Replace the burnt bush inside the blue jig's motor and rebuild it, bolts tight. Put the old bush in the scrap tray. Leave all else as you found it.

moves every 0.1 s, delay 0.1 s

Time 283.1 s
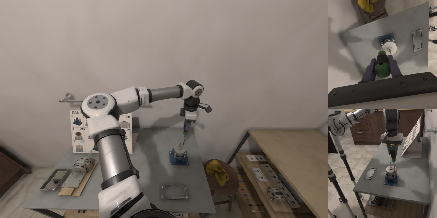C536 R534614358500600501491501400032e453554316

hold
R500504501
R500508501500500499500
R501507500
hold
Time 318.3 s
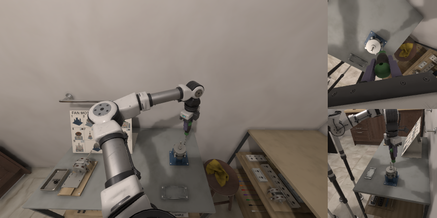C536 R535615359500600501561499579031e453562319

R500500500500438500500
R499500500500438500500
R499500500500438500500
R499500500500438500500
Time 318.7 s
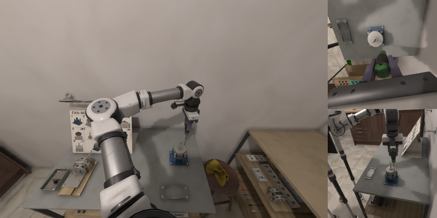C536 R535615359500600501476499597031e453559318

R499499500500438500500e500495498
R499500500500438500500e499502500
R500500500500438500500
R500500499500438501500e502494499
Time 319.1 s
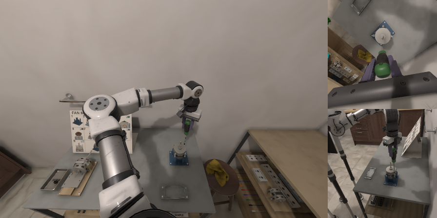C536 R535615359501600500409501541031e453556317

R500499499500438501500e499506502
R500500499500438500500e499506502
R500500500500438500500
R500500499500438500500e500499500
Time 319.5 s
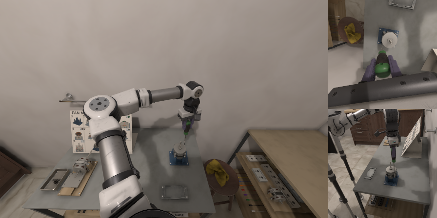C536 R535615359501600500411501454031e453556317

R501500499500438500500e501501501
R500502500500438500500
R500503500500442501500
R500504500500463501500
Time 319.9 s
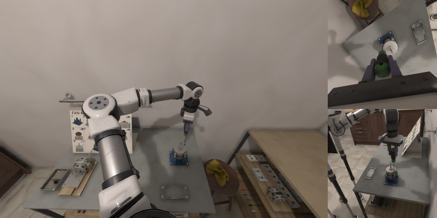C536 R535615358501600500480501402031e454554316

R501505500500486500500
hold
hold
R500502500500524500500e496512503
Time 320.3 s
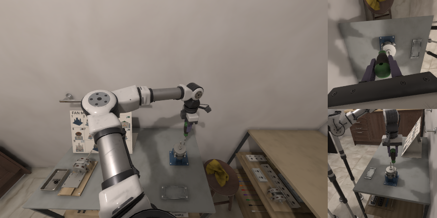C536 R535617358500600501513501401031e455551316

R500502500500548500500
R499503501500559499500
R499503501500561499500
R500502501500561499500
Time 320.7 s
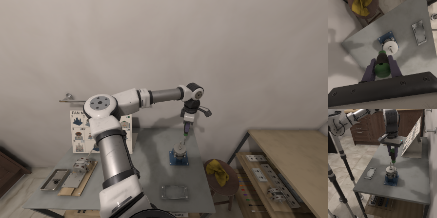C536 R535617358500600501461501408031e454556318

R500502501500561500500
R500502501500560500500
R500502501500560499500
R500502501500561499500
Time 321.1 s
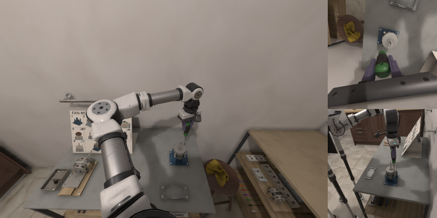C536 R535617359500600500404500470031e453562319

R501502501500561499500
R501502501501561500500
R501502501501561500500
R501502501500561499500
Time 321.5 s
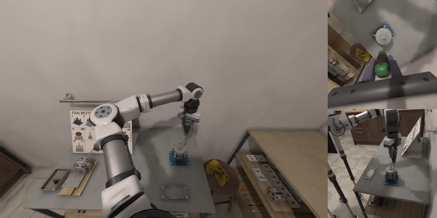C536 R535617359500600500415500553032e453567320

R501502501500562499500
R501502500500562500500e501513503
R501502500501562500500
R500502500501562500500
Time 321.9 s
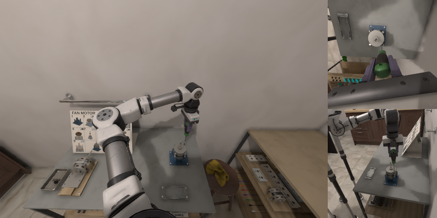C536 R535617359500600500474500597032e453571321

R500502501500562500500
R500502501501563500500e499497499
R500502501501563500500e498494498
R500502500501563500500
